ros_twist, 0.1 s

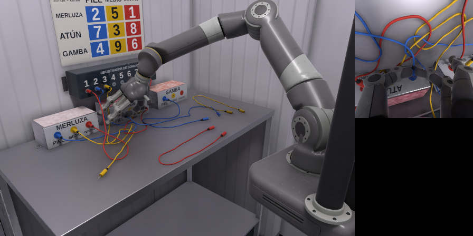R 726 260 50, 37 32 -87, -19 95 26, 3, tips 0 -15 159, 30 95 177, 0 12 162, -30 95 176. Base. Camera -266 682 475, 76 -52 -39, -58 -82 -2

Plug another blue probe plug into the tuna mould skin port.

twist: {linear: {x: -0.015, y: -0.008, z: -0.004}, angular: {x: 0.00, y: 0.00, z: 0.00}}
gripper: {position: 0.000}
thumb: {thumb_x: 0.000, thumb_y: 0.000, thumb_z: 0.000}
index: {index_x: 0.000, index_y: 0.000, index_z: 0.000}
middle: {middle_x: 0.000, middle_y: 0.000, middle_z: 0.000}
ring: {ring_x: 0.000, ring_y: 0.000, ring_z: 0.000}
cmd_vel: {linear: {x: 0.000, y: 0.000}, angular: {z: 0.00}}
